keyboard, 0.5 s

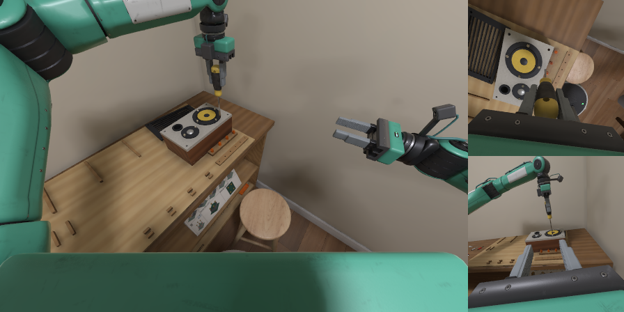R 281 271 318, -87 0 50, 50 0 87, 48. L -57 247 533, 0 100 0, 89 0 -46, 33. Base. Head 0 50. Camera 539, 0 77 63, 100 0 0

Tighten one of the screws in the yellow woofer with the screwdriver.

L> w3 q57 x33
